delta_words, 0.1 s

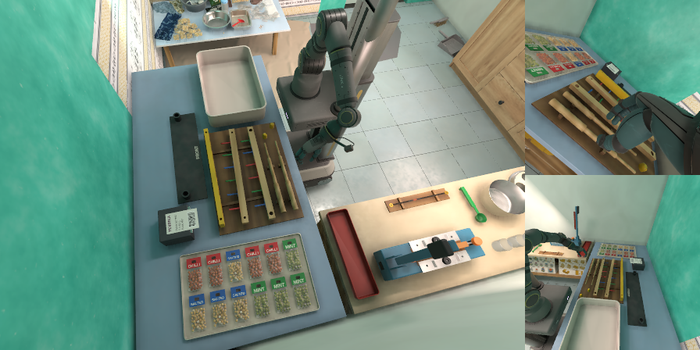R 190 832 471, -7 99 -13, -97 -10 -23, 29, tips 13 19 104, 18 60 105, 3 60 105. Base. Camera 1001, 3 90 44, 100 -3 0

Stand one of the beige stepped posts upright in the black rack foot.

R left 26 down 59 near 21 tipnear 2 ccw 1 tipleft 1 open 1t500499500i500500500m500500500 B500500500
